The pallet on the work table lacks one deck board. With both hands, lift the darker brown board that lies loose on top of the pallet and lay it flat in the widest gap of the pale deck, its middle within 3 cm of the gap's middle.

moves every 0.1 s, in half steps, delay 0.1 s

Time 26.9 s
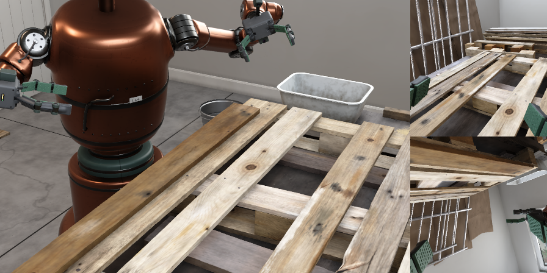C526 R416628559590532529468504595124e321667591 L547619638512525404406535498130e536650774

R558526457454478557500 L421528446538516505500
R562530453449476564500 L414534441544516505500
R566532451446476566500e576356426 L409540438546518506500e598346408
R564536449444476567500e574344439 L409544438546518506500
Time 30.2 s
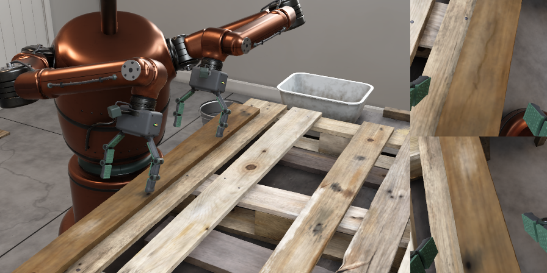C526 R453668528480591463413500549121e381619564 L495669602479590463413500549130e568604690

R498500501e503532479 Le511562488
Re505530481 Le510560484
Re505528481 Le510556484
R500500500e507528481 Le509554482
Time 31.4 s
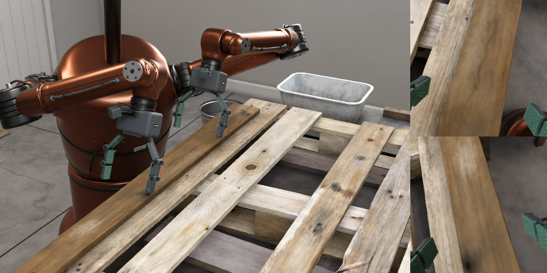C526 R453668528479591463413500549121e383629557 L495668602479590463413500549130e572626684

L500502500
hold
R500500500
R499500498
R494506490e491488502 L498506501
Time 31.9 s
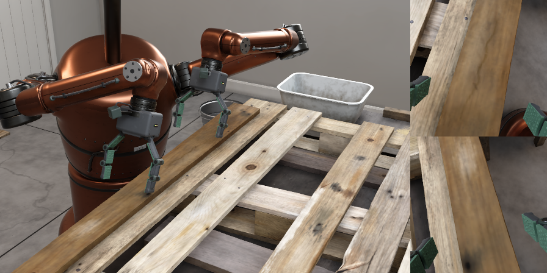C526 R453668528479591463413500549121e383630557 L495669602479591463413500549130e572626684

R487512482e484482503 L498512501
R484520477e477478504 L497522503
R485528479e478484502 L498530501
R490536485e481486503 L498538501
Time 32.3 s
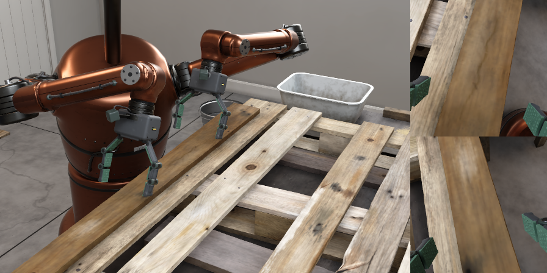C526 R451670526479591463413500550121e381627557 L495670602479591463413500549130e572626684

R494542492500500500483e488490502 L500542500499500498483
R496534498e494490502 L498536501
R500526503e495488504 L500528503
R500514503
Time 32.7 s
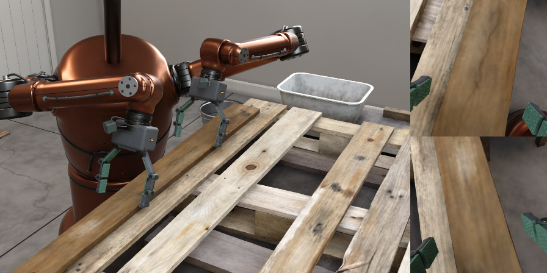C526 R450677524479591463413500550117e378625558 L494677602479591463413500549125e572627685

L500506500
hold
R499500498500500500460 L500500500500500500460
R499500498500500500460 L498500501500500500460
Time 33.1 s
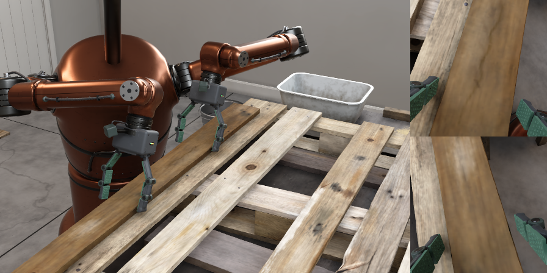C526 R450678524479591463413500549104e378624558 L494679602479590463413500549113e572628685

R500500500500500500460 L498500501500500500460
R500500500500500500460 L498500501500500500460
R500498500500500500462 L500498500500500500462
R500498500
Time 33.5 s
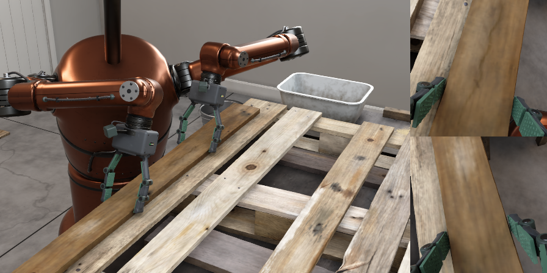C526 R450679524479591463413500549084e378624558 L494679602479590463413500549094e572628685

hold
hold
hold
hold
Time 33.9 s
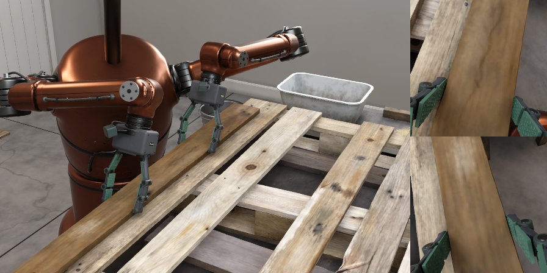C526 R450679524479591463413500549084e378624558 L494679602479590463413500549094e572628685

hold
R506484501e504482507 L506484501
R514470498e519470513 L516470497
R543450493499500498500e548464520 L545452491
R575442487497500497500e576470525 L575442487499500498500
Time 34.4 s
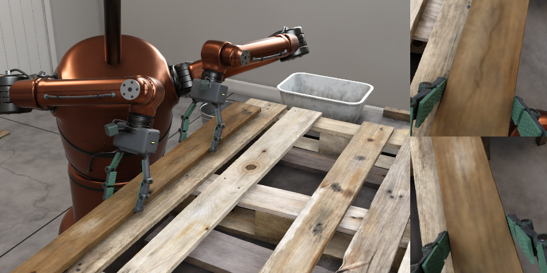C526 R452675523479591464413500550084e381621560 L497676601479591463413500550094e572628686

R607444481495500491500e595478530 L605442483495500491500
R624450477492500484500 L623450478493500485500
R631458476485500476500 L630458478486500477500
R631462476482500469500 L631464476483500470500
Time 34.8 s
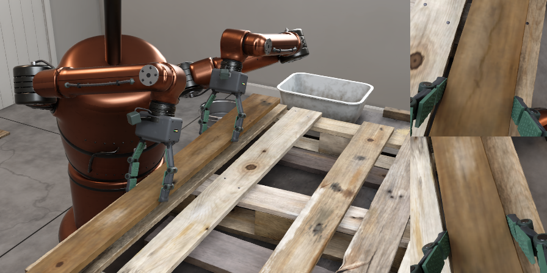C526 R469668520483591462413505550084e394618563 L513668598483591461413505550094e573631691

R633472478478500464500 L633472478481500464500e503520541
R631478476478500461500 L631478476479500463500
R630486478478500461500 L630484478479500463500
R631490479479500463500 L630490478479500463500
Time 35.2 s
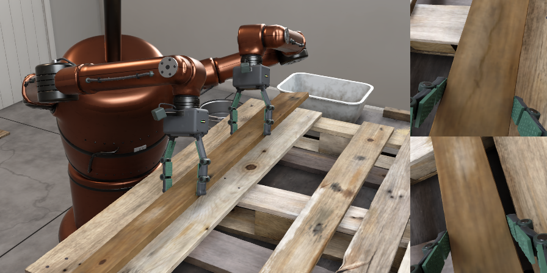C526 R494663515502587451417529548084e409619569 L538664593503587450417530548094e574636699

R630502478482500466500 L628500479482500466500
R627512477483500470500 L625510479484500472500
R617524481488500479500 L615524479488500479500
R600534482491500486500 L600534482
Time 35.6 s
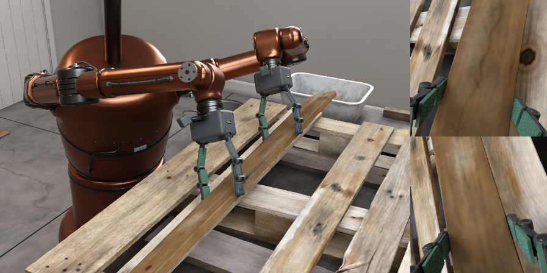C526 R515665512516581443423546544084e422624575 L560665589516580442424547544094e574641705

R571538488 L568540488496500493500
R542536494496500495500 L540536492
R516522497 L513522497
hold
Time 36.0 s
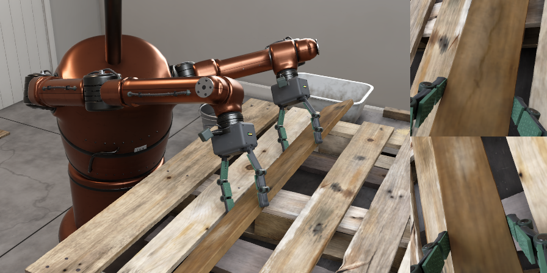C526 R525672510518579442425549544084e433631581 L569672587518579441425550543094e574644708

L498498501
hold
R500496503499500498500
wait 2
R498494501
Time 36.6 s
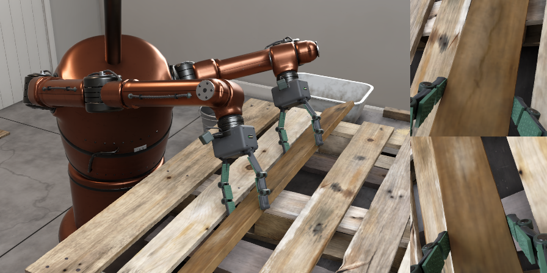C526 R525673510518579442425550544084e433631581 L570672587519579441425550543094e574644708

hold
R498492501 L496494501
L494492502
R497490503
R497492503
hold
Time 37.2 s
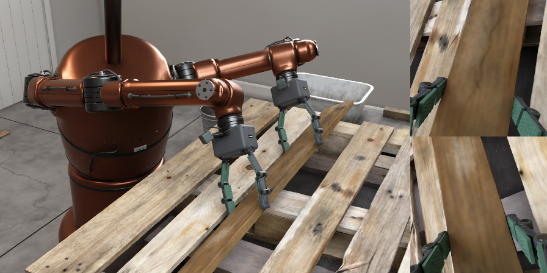C526 R525672510518579441425550543084e432631581 L569672588519579441425550543094e574644708

hold
R501508502 L498508501
R501520502 L497520500e498494507
R501528502 L498528501e498498507
R501526502 L497524500e499500508
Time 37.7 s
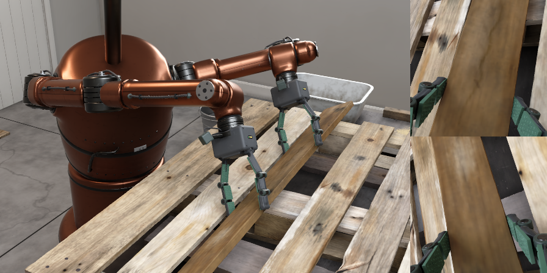C526 R525674510518579441425550543084e432631581 L569674587519579441425550543094e574644709

R500516503500500497500 L496514501e500500503
R498512501500500497511 L496508501
hold
hold
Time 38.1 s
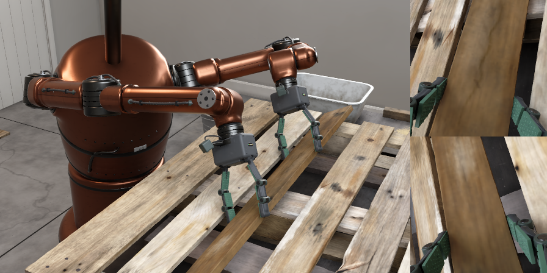C526 R525678510519579441425550543089e431633579 L569677587518579441425550543094e574643709

hold
R498496501 L497502503
R495488507 L498504501504500505500
R494478515 L502506499509500514500
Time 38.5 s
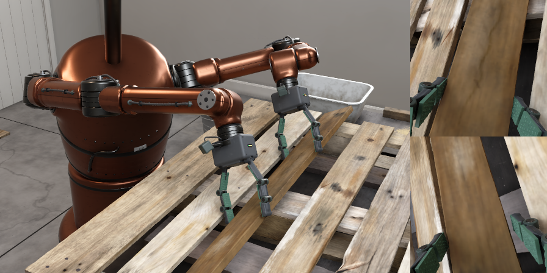C526 R525678510519579441425550543095e431633579 L570677587518579442425549543094e574643709

R489460527 L506510498515500524500
R485444541500500500540 L507512496518500531500
R481430552500500500540 L509512495521500535500
R479424556500500500540 L509512495519500536500
